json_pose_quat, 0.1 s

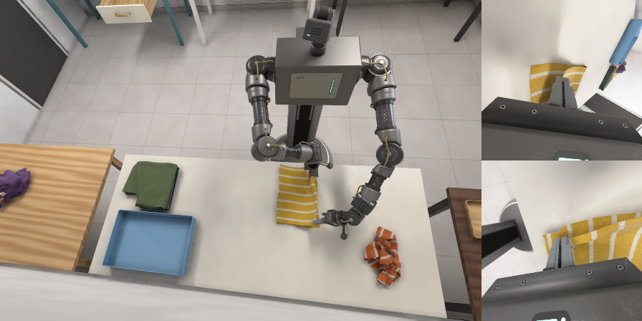R 386 44 854, -1 13 -99, 100 4 0, 2. L 659 55 861, 5 -74 -67, 3 -67 74, 2. Base. Camera 979 -124 2270, -41 -15 -90, -10 99 -12
{"right": {"position": [0.386, 0.044, 0.854], "rotation": [0.049, -0.690, -0.721, -0.044], "gripper": 0.002}, "left": {"position": [0.659, 0.055, 0.861], "rotation": [0.404, 0.914, 0.023, 0.017], "gripper": 0.002}, "base": [0.000, 0.000, 0.000]}

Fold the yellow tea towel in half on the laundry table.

{"right": {"position": [0.386, 0.049, 0.846], "rotation": [0.048, -0.689, -0.721, -0.048], "gripper": 0.003}, "left": {"position": [0.660, 0.059, 0.854], "rotation": [0.408, 0.912, 0.022, 0.013], "gripper": 0.003}}
